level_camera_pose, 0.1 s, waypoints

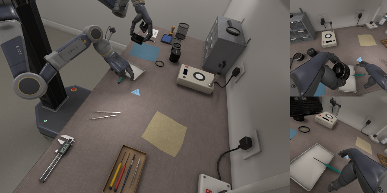R -34 548 616, 8 98 20, 91 1 -41, 96, tips 15 -12 123, 24 106 124, 6 106 125, -10 40 66, -22 39 60. L 29 397 735, -30 85 -43, -95 -25 18, 55, tips 15 -14 124, 24 -83 125, 6 -84 125, -10 -43 55, -22 -42 51. Camera 596, 12 75 65, 99 -16 0
R492637404508598520591501459096t500500500i500500500m500500500r500500500l500500500 L507599434470585457405475518055t500500500i500500500m500500500r500500500l500500500

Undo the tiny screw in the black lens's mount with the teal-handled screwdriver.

R492638405508598518592500460089t500511501i500490501m500493500 L507599434470585457405475518040t503458487i499522497m500522494
